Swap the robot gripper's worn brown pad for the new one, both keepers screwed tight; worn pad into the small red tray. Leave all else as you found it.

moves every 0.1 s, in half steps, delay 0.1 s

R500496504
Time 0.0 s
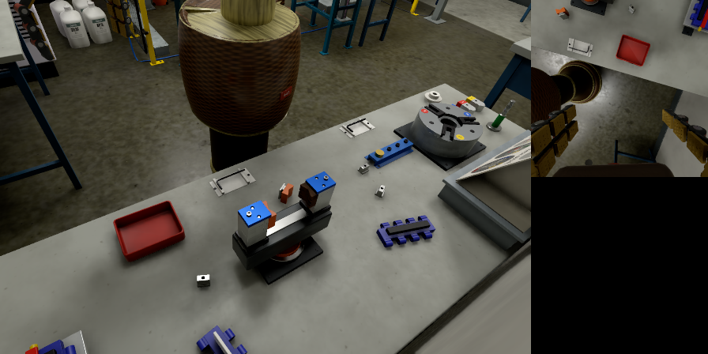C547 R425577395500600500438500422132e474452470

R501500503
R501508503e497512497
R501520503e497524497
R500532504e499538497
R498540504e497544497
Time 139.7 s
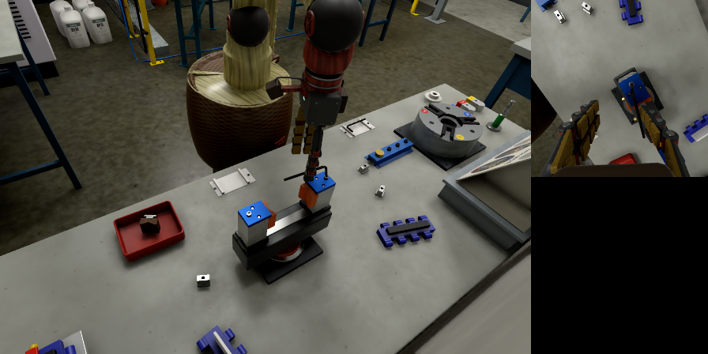C547 R531618376501600499512499401070e504504470

R553498572501488503500
R579500540502488501500
R590498505502488501500
R582496464503488499500
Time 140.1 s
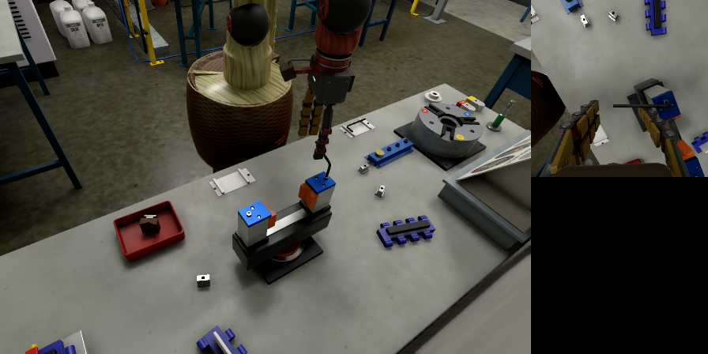C547 R542618387500600499520499402069e507503474

R560498435501488498500
R521498413501488498500
R486496408499488497500
R447496422499490497500
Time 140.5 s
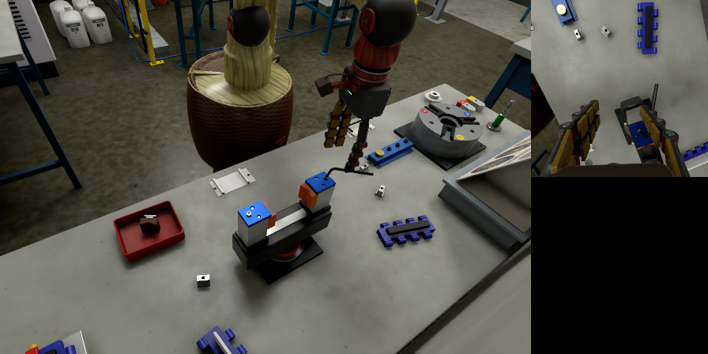C547 R552618373499600500529501404069e513508460

R419496446498490499500
R404496484498490499500
R403496520498490499500
R424496558497490501500
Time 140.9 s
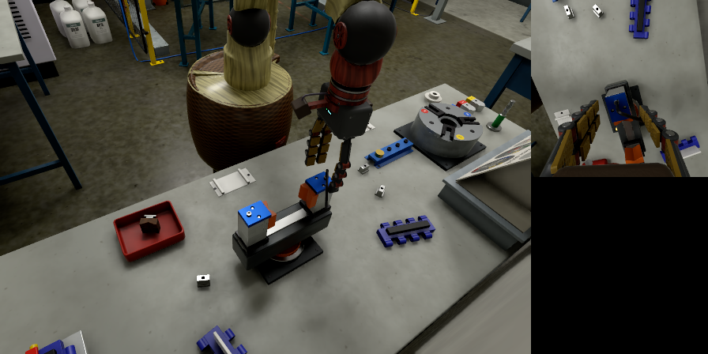C547 R536619364501600501536500407069e507508458

R450496583497490501500
R491498593499490502500
R526498588501490503500
R561498564501490503500
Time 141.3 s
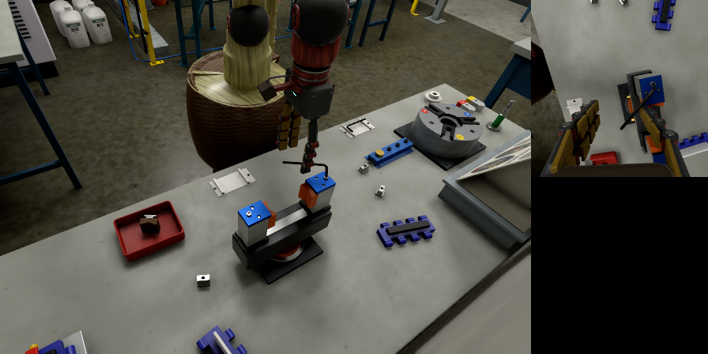C547 R529618380501600499542499409069e503503473

R582498537502492501500
R589498498503492499500
R581496462503492499500
R554498428501492498500
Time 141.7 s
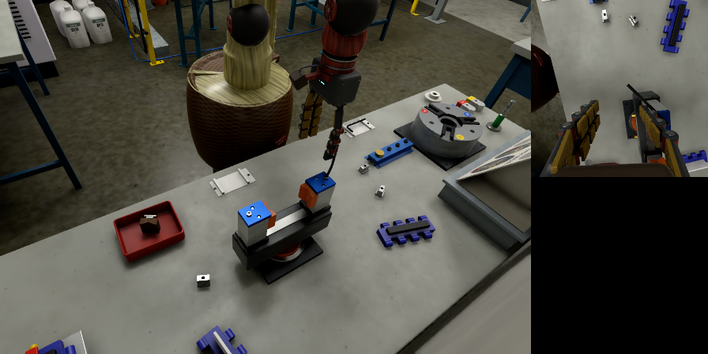C547 R542618386500600499547499412069e507503473

R523498409501492498500
R481496410499494497500
R447496424498494499500
R417494454498494499500
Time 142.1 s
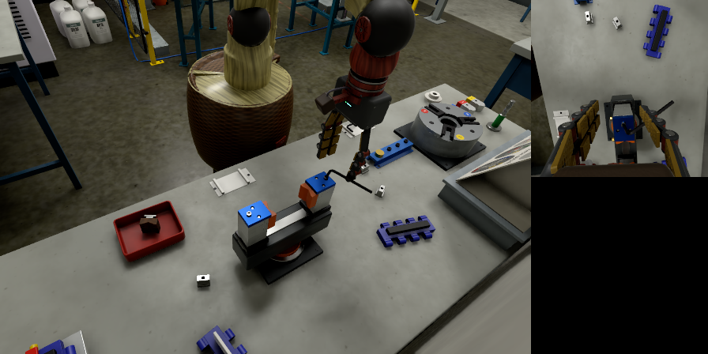C547 R547619367500600501552501415069e512509457

R405496488498494499500
R409496527
R427496561497496501500
R462496586
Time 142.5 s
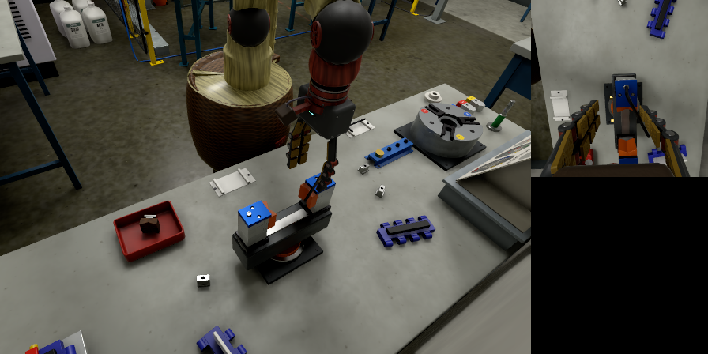C547 R531619364501600500555500417069e506508458

R496498597499496502500
R536498586
R565498566502498501500
R579498533502498501500
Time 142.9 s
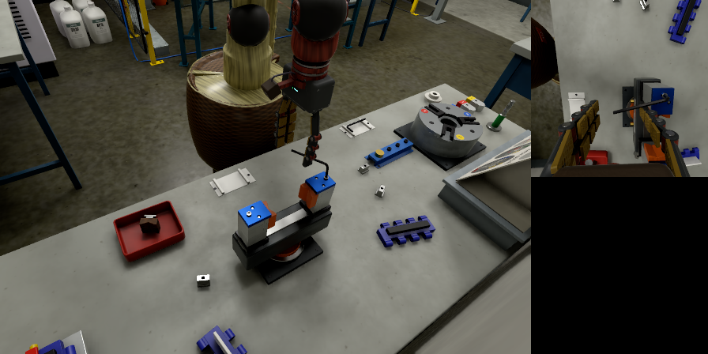C547 R529619382501600499557499418069e503503473

R578498506
R562496488
R540498485
R518496488
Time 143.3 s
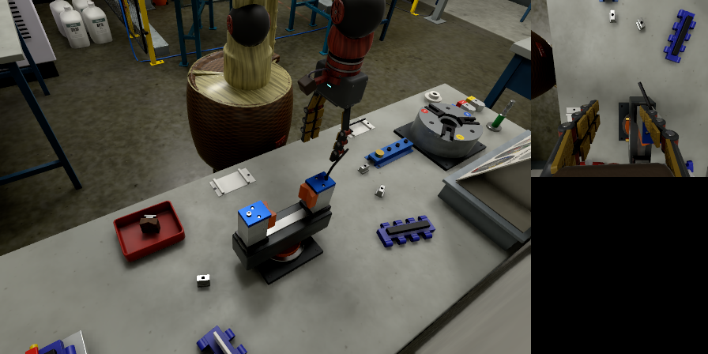C547 R545619384499600500558500418069e508504471

hold
hold
hold
hold
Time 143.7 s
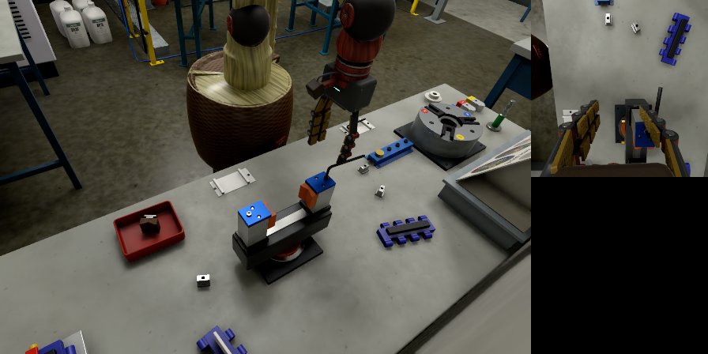C547 R546619383500600500558500418069e509504470

hold
R494492508
R492484514500500500460
R498466505500500500460
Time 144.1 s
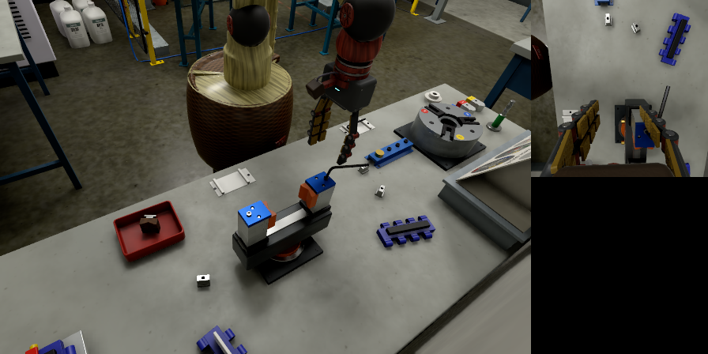C547 R546618384500600500558500418069e508503472

R512454488500500500460
R533466465
R546488451500500500460
R541498453500500500460
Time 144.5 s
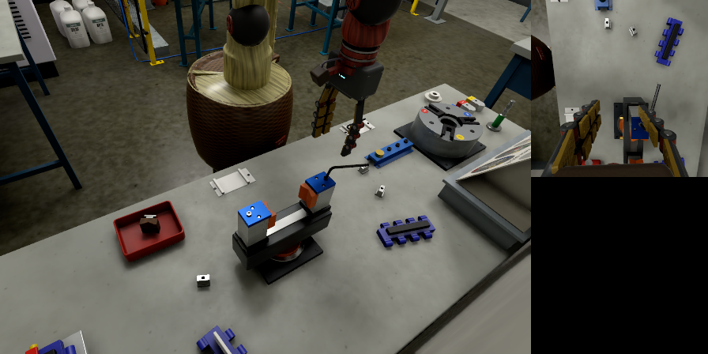C547 R548612381500600500558499418062e509503470

R527498468500500500466
R511496490
R502494501
hold
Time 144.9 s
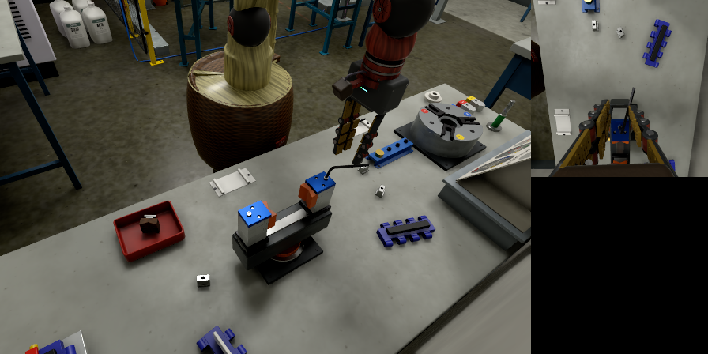C547 R555612373500600500558500418023e513506463

hold
hold
hold
hold
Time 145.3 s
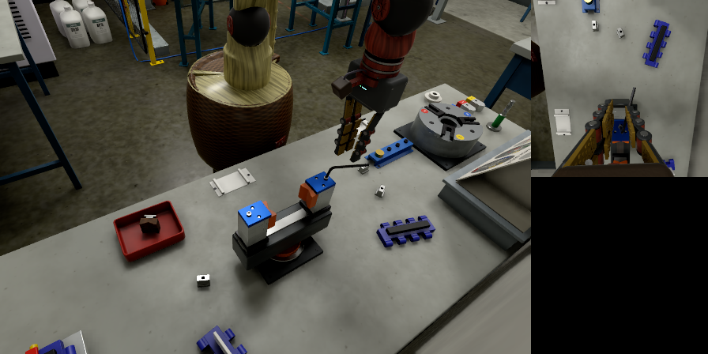C547 R555612374500600500558500418020e513506463

hold
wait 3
R498496504
hold
hold
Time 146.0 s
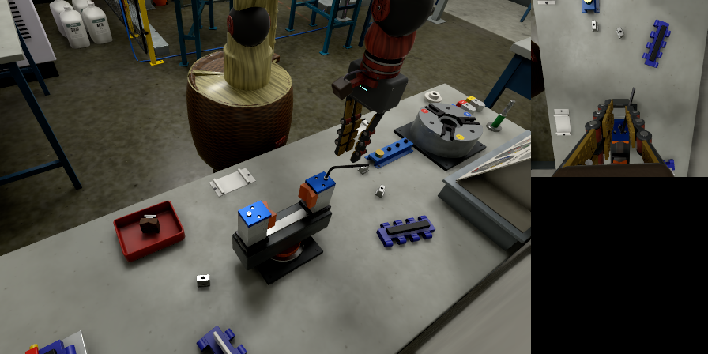C547 R555612374500600500558500418020e513506463

hold
R503502497500514500500
R507510490500530500500
R511520485500542500500
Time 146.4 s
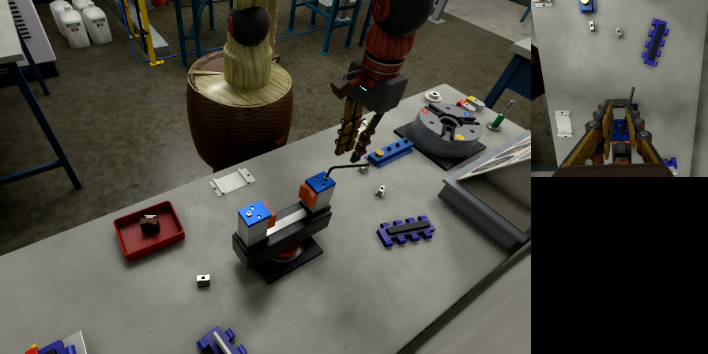C547 R555613373500600500550500413020e514507462

R509524484500544500500
R506528492500530500500
R501528498500512500479
R498518504
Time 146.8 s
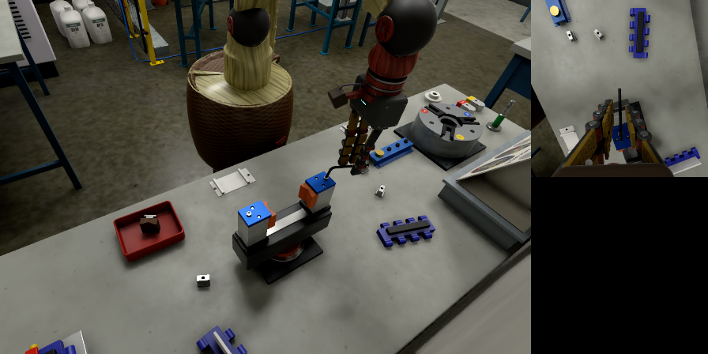C547 R557619370500600500530501405020e516509458

R498506504498500499500
hold
hold
hold
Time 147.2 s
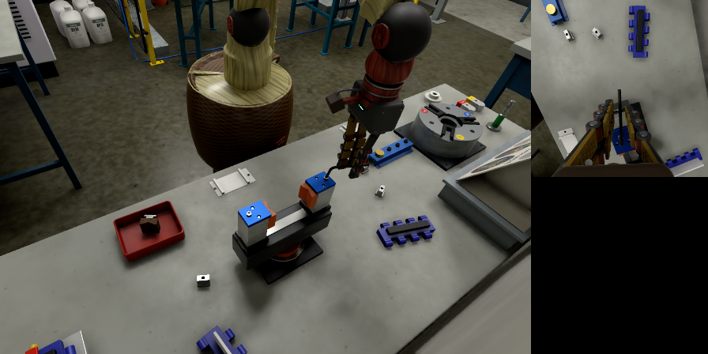C547 R557620370500600500530500405013e515509458

hold
hold
hold
hold
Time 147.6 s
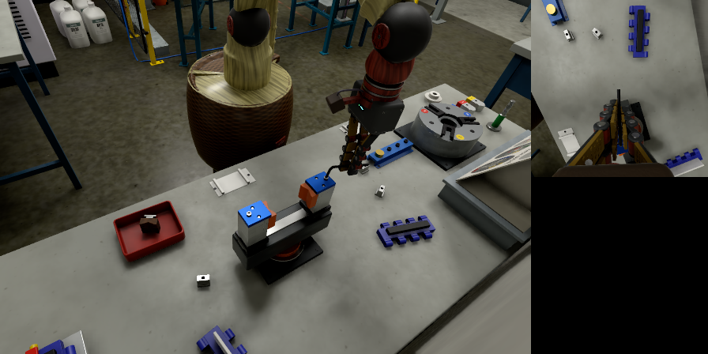C547 R557620370500600500530500405003e516509458

hold
hold
R502496496501516498500
R503494488502532496500
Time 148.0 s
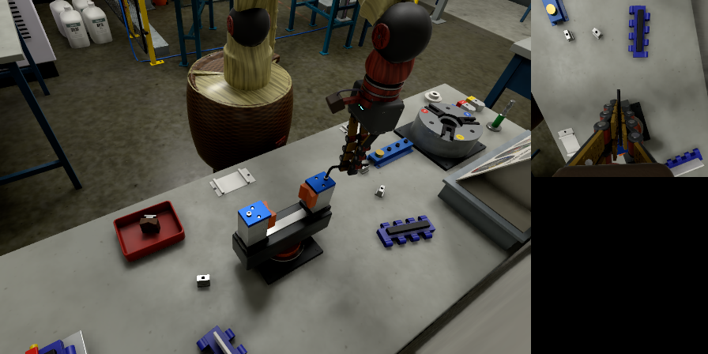C547 R557620370500600500527500404003e516509457

R501492478501554492500
R498490471499568487500
R492490468497576483500
R487490470494576484500
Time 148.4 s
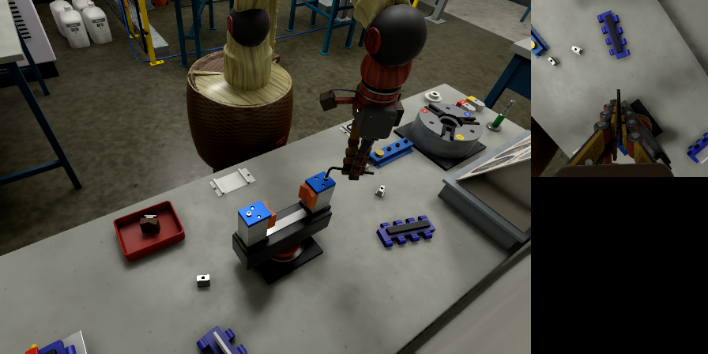C547 R557619365508600500490501401003e515510455

R484494471493578490500
R482496472497578497500
R478498475500578500500
R475498478499578502500
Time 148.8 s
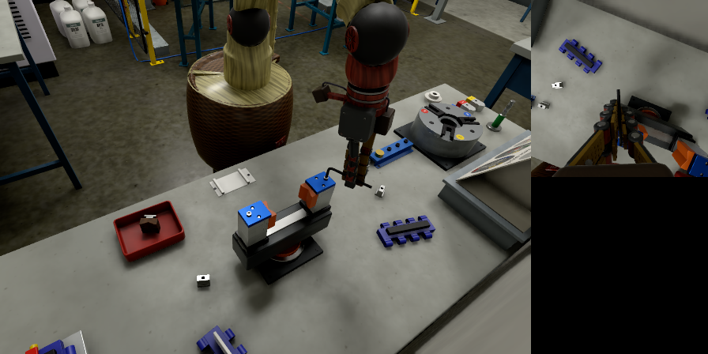C547 R553618358512599491435501424003e512510455

R471498481497580501500
R468498483499580502500
R465498489499580502500
R464500493501580503500
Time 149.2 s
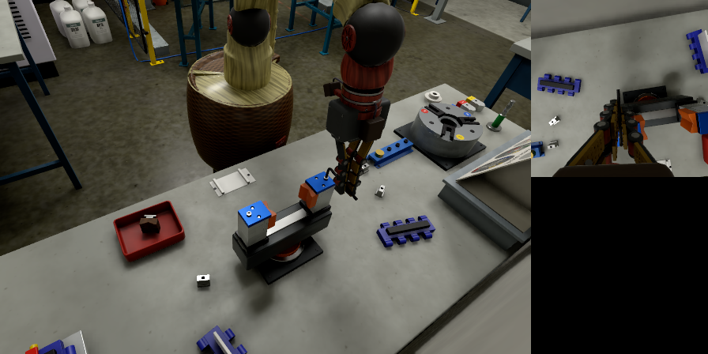C547 R549618354507599487408501461003e511509455

R461500500501582503500
R457500503501582503500
R456500511501582503500
R458500516501578503500
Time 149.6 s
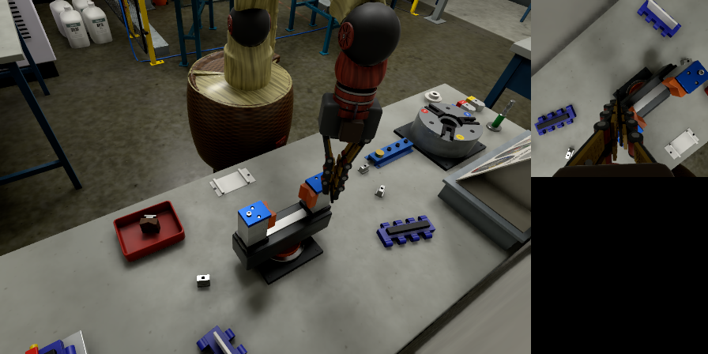C547 R542618353499599485401501514003e511509456

R466500518503562503500
R473500516504544502500
R479500517504534502500
R479500517504532502500
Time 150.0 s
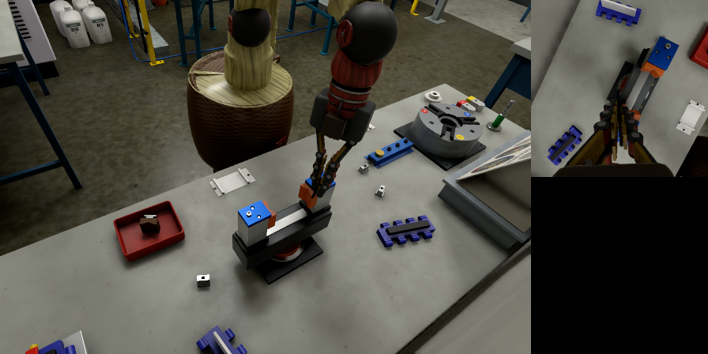C547 R537618355493599486414501551003e510509457

R479500517504530502500
R480500520504528502500
R481500518504524502500
R483500519504522502500
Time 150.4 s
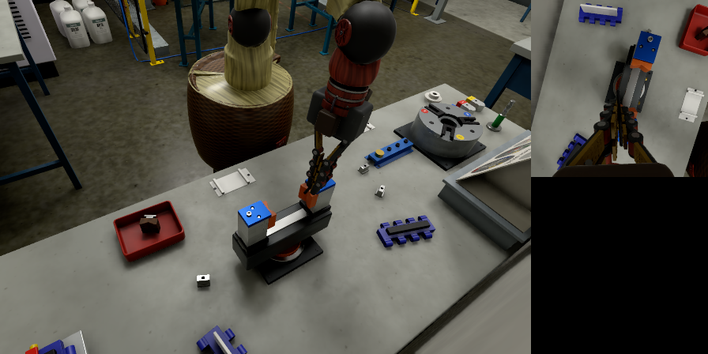C547 R535618356491599488424501565003e510508457

R484500517504518502500
R486500518504518502500
R486500518504516502500
R486500518504516502500
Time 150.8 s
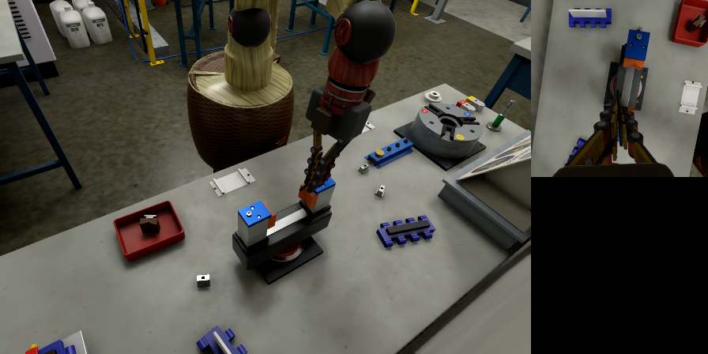C547 R535618357490599488430501571003e510508458

R486500518504512502500
hold
R489500515
hold
hold
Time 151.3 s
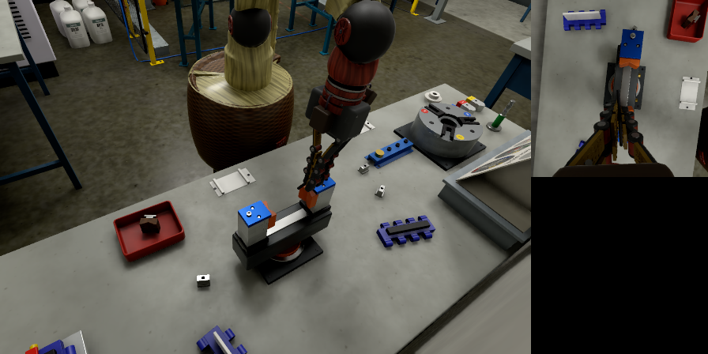C547 R534618357490599489433502574003e510508458

R493500510504496502500
R498500505504488502500
R502502501504482502500
R506502496504480502500
R505502498502486501500
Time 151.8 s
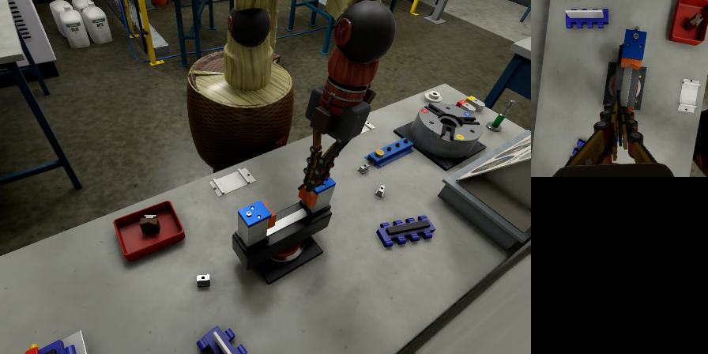C547 R534618357490599489428501570003e510509456

R503504499499492502514
hold
hold
hold
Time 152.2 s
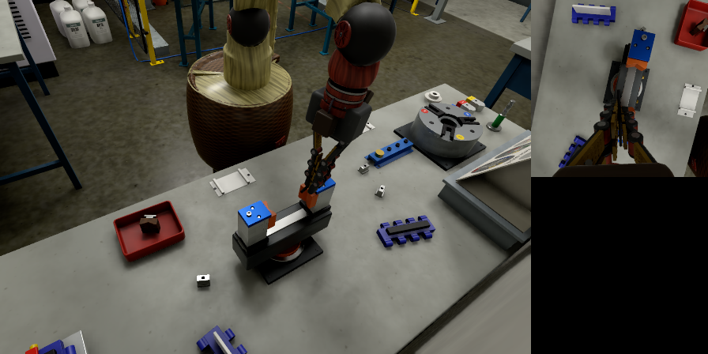C547 R535619356491599489425500566003e510509455

hold
hold
R500494504500500500500
hold
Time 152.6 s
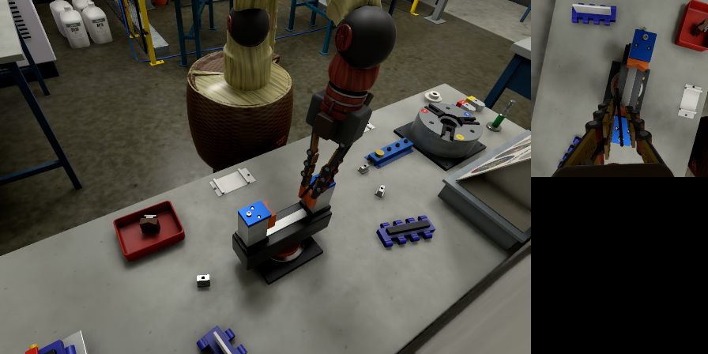C547 R535619356490599489425500566020e511509455

hold
R500496504496500494500
R500496504491500485500
R498496505484500471500
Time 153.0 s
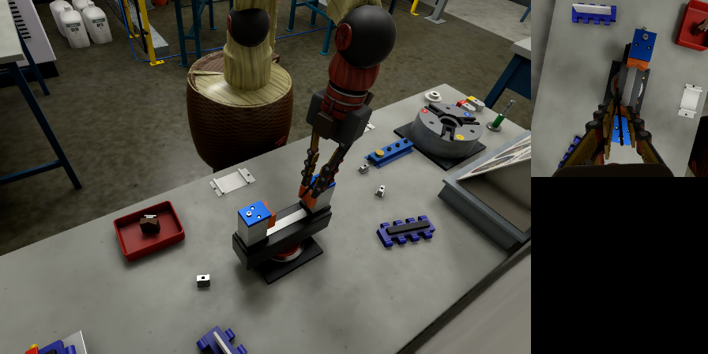C547 R535620356493599488425503566020e509508457

R498494505480500462500
R497494507476500452500
R499494506473500447500
R498496505472500446500
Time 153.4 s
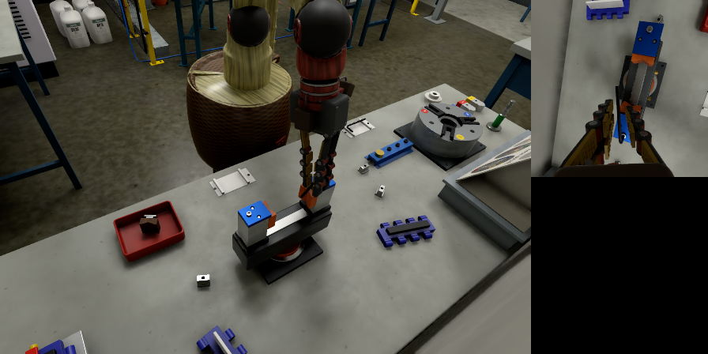C547 R535619357520594474430532564020e501505468

R496498505473502448500
R496498505473502448500
R496498505473500447500
R496496505474500451500
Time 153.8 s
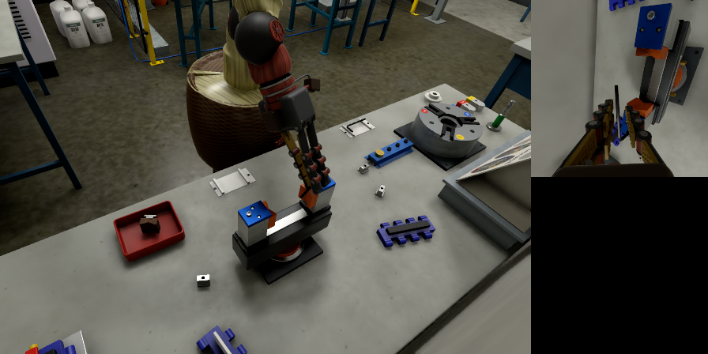C547 R535619358551575458448566555020e495510474

R497496503476500456500
R498494504482500468500
R498498504488500477500
R499496502492500488500
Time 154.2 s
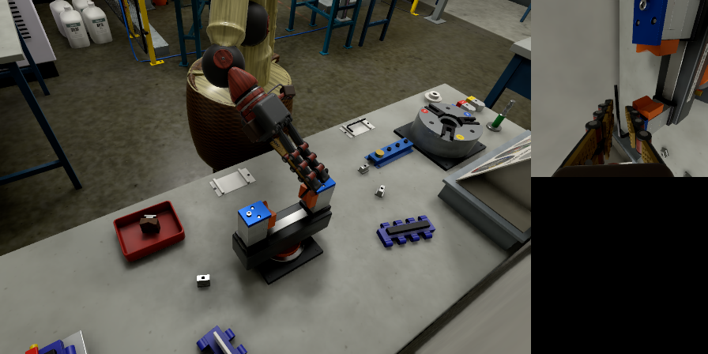C547 R534619358568552449469584544020e493517474

R499496502496500494500
hold
R500496504
hold
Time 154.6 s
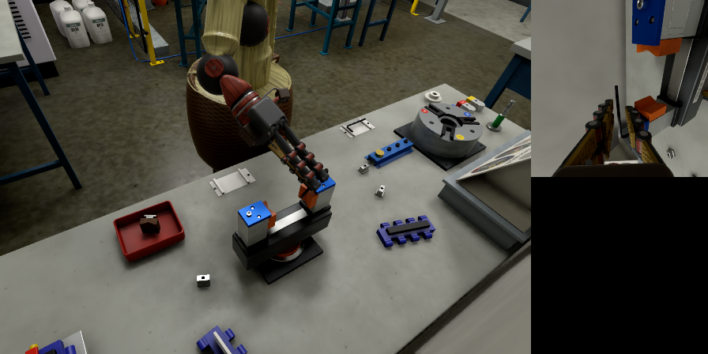C547 R534619358570548448472586542020e492518473

hold
R501496503498496499500
R503496503498492499500
R501496503498490499500
R504496502498492499500
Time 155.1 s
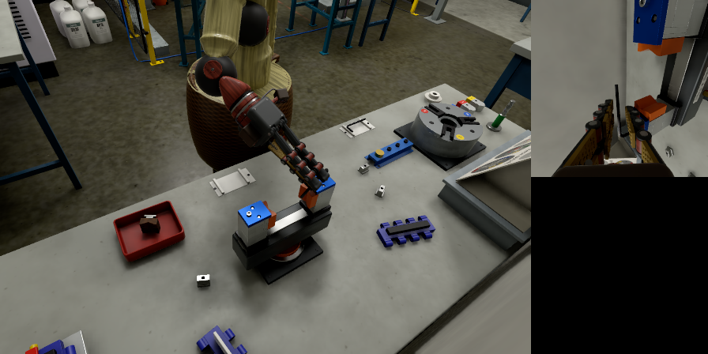C547 R534619358572548450471587541020e492518472

hold
R502496505499498497500
hold
R498496504500500500480
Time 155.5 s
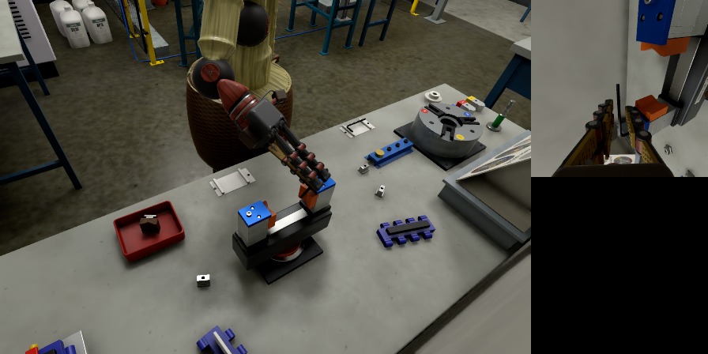C547 R534619358574546452471587539020e492519470

hold
hold
hold
hold
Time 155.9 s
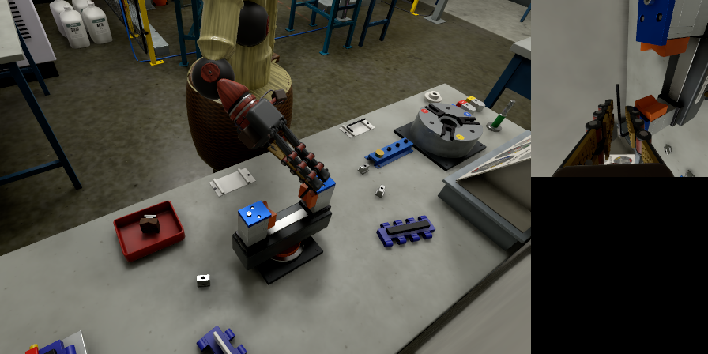C547 R534619358574547452470587539016e492519470

hold
hold
hold
hold
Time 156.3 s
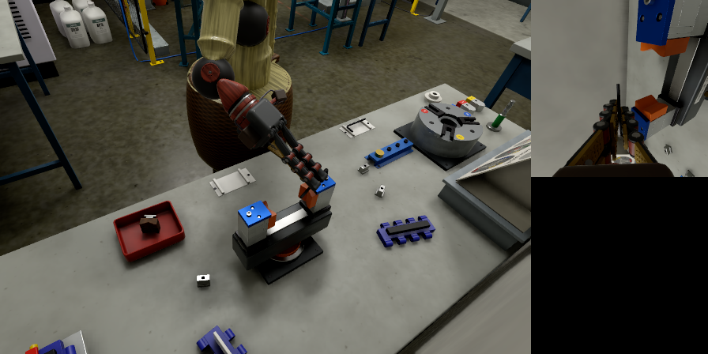C547 R534619358574547452470587539004e492519470

hold
hold
hold
R502492505490500509500
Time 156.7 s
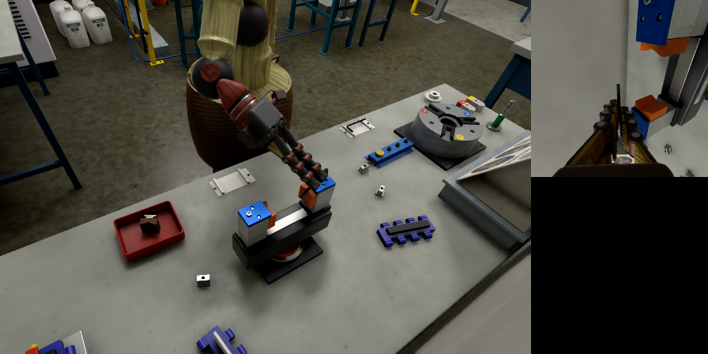C547 R534619358574547452470587539004e492519470

R505486509482500516500
R505480509482500516500
R503476508488498512500
R499464506492494512500
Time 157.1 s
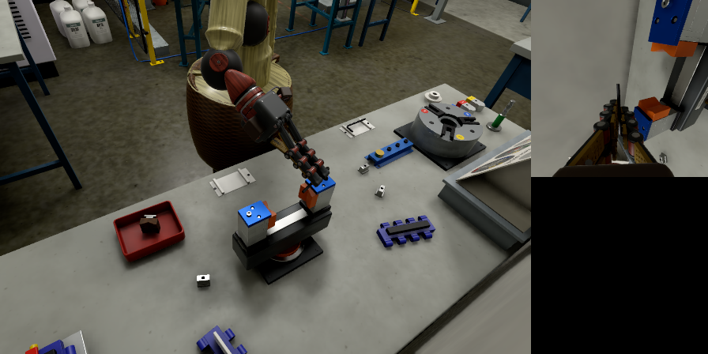C547 R535617359570548447463588530004e493518476

R492454507487490518500
R471458531476476535500
R449478556466462553500
R434496569461452563500
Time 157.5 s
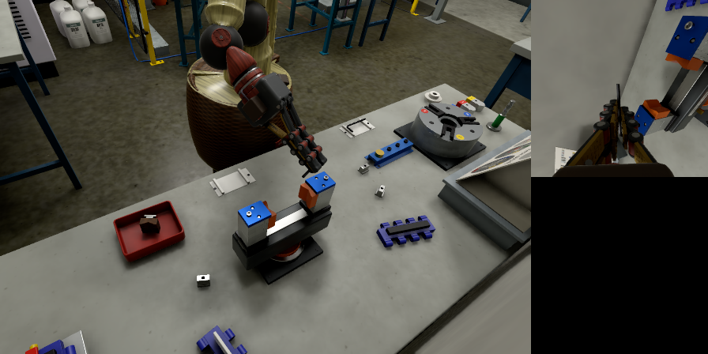C547 R530610365565556449439579509004e494514487

R431512570461446568500
R437532564464442567500
R501498498499500502500
hold
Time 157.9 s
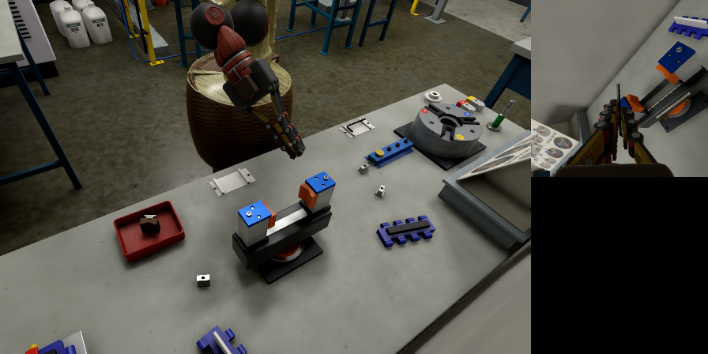C547 R525611370561562451426567492004e494513492

hold
hold
hold
R499496502500500500500
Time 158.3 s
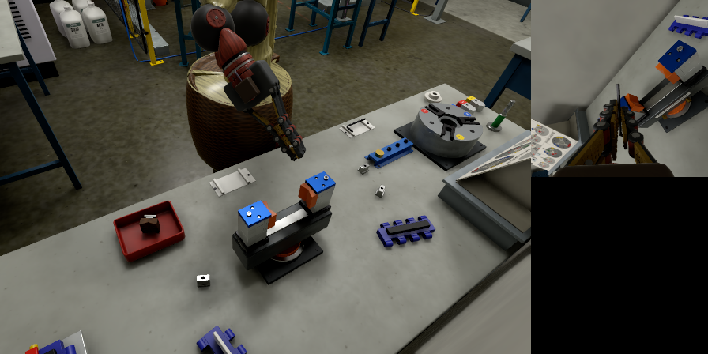C547 R525611370561562451426567492004e494513492

hold
hold
hold
R498498504
R498502505499498502500
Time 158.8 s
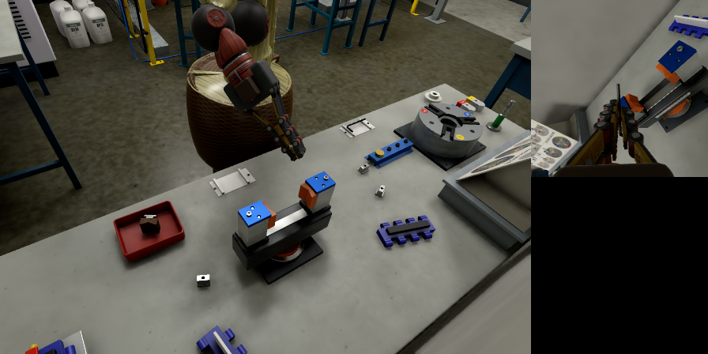C547 R525611370561562451426567492004e494513491

R496508509501494503500
R494512513505490504500
R491518516506486507500
R487522518505482509500
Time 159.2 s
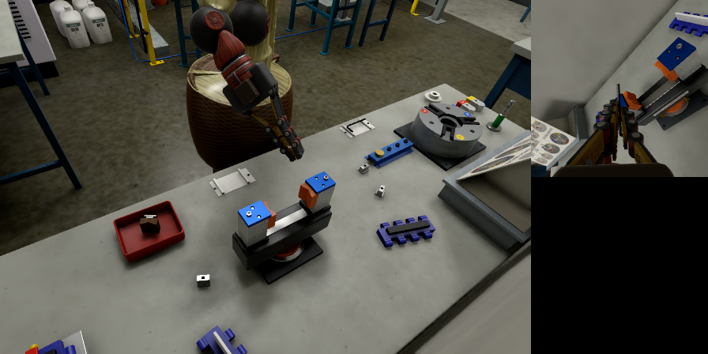C547 R524614372562564455425565489004e493513489

R486528522504478511500
R484532526505474513500
R482534529507470514500
R479538532508466517500
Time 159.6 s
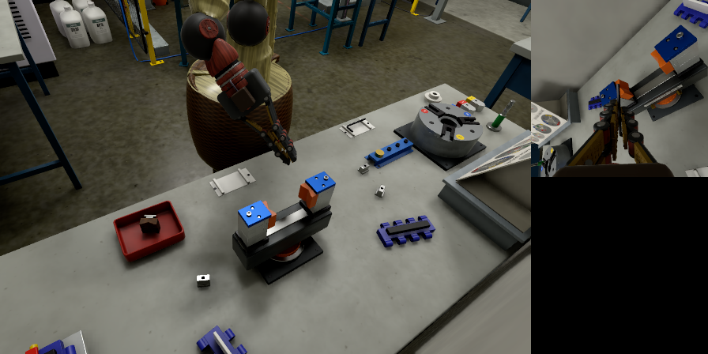C547 R522619375563570466423560480004e492514485

R476540535506460520500
R472542538505454524500
R466544542503446528500
R461550548499434532500
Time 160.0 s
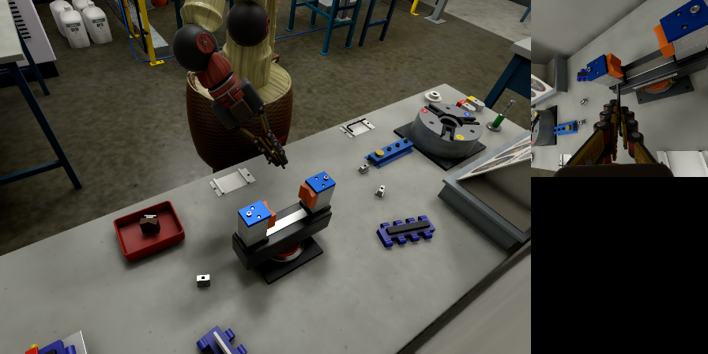C547 R516629383558580489424550458004e490515474

R454554554494420537500
R446556557488408541500
R439552558481398542500
R438548556474394539500
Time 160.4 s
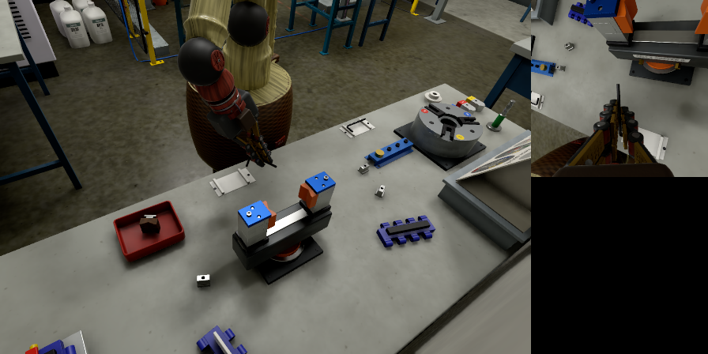C547 R506641393535593512450529418004e492517471

R443540549470400533500
R452530540470412524500
R459522532473426516500
R467516525476438509500
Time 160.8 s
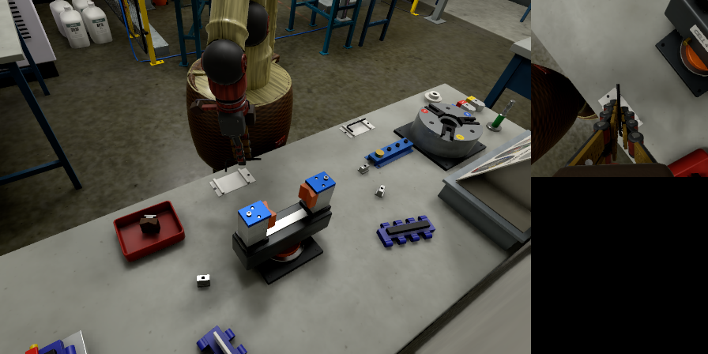C547 R496648401511599508502508400004e494516478

R474512519482450505500
R480510515485460504500
R485508513488468503500
R489504510491476500500
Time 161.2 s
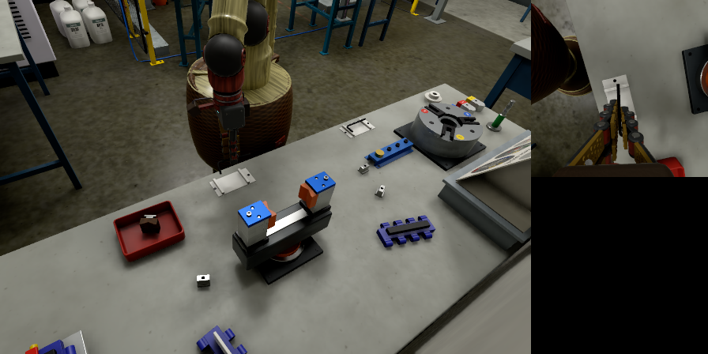C547 R490652405505600496541495409004e494516488

R490502509494482499500
R500496500500498500500
hold
hold
